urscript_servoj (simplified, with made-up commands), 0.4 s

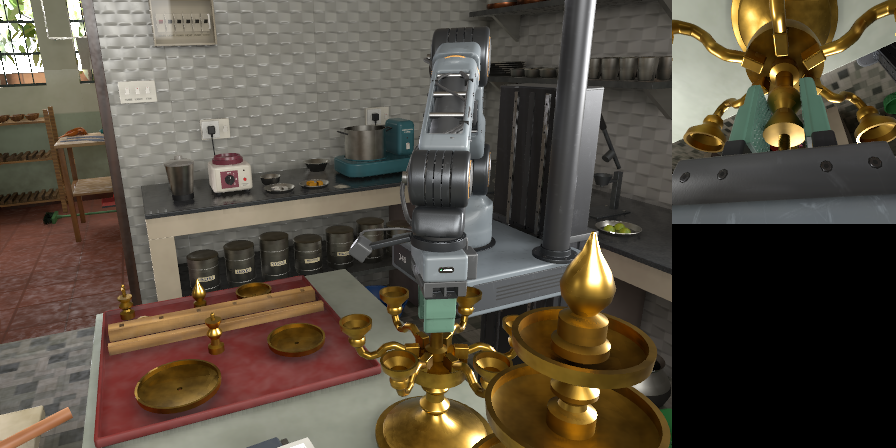R joints -52 35 85 0 60 72, 381 409 193, 0 0 -100, -34 -94 0, 28. Torso joints 569. Base. Camera 726 946 528, -34 -89 -31, -93 37 -3
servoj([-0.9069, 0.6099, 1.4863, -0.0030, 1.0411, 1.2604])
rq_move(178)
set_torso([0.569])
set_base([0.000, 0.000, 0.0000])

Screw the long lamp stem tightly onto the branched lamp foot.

servoj([-0.9071, 0.6017, 1.5045, 0.0005, 1.0261, 2.2296])
rq_move(255)
